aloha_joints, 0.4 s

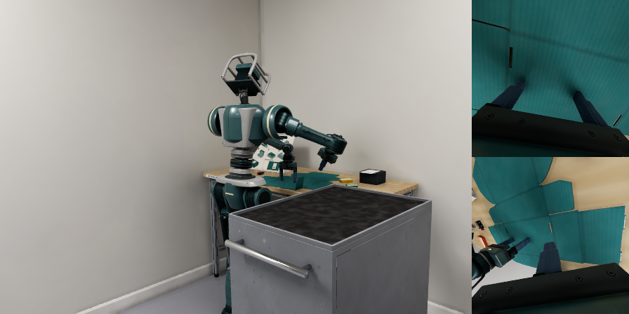R joints 53 47 -60 88 91 -75 31, 491 -190 109, 0 48 -88, 0 -88 -48, 0. L joints 77 14 -108 79 -100 67 -110, 456 33 15, 0 0 -100, 0 -100 0, 96. Torso joints 495. Base. Camera -1516 -1424 533, 71 69 -14, 70 -72 -3
[1.336, 0.237, -1.891, 1.387, -1.739, 1.169, -1.925, 0.87, 0.931, 0.821, -1.042, 1.532, 1.582, -1.313, 0.545, 0.00, 0.495, 0.000, 0.000, 0.000]

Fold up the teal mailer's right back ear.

[1.305, 0.221, -1.904, 1.344, -1.749, 1.143, -1.941, 0.88, 1.091, 0.617, -1.214, 1.227, 1.301, -1.429, 0.546, 0.00, 0.494, 0.000, 0.000, 0.000]
